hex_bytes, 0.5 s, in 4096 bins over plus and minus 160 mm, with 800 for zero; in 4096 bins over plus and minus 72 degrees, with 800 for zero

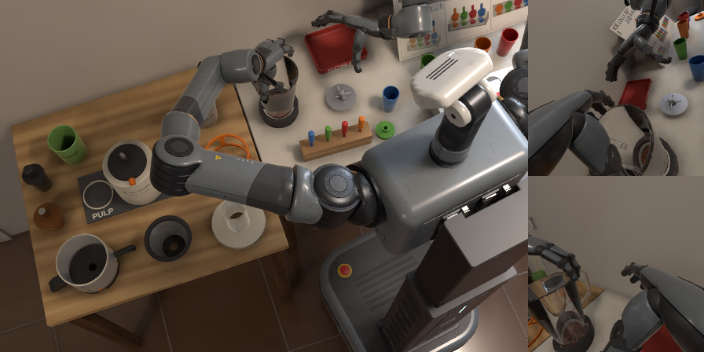R 64 1460 929, -65 64 -41, -61 -11 79, 96, tips 17 -37 106, 32 130 106, 6 131 107, -20 130 104. L -90 1426 841, 1 100 1, -42 1 -91, 96, tips 17 22 117, 30 -116 116, 6 -115 119, -18 -106 119. Base. Camera 1629, -8 93 37, 100 8 0

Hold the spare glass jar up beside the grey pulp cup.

80080080080080080000080080080080080080080080080080080080087E61F7486397CB8B50008028477E58037CB7EF8007B17DB7F17A47F3800800800
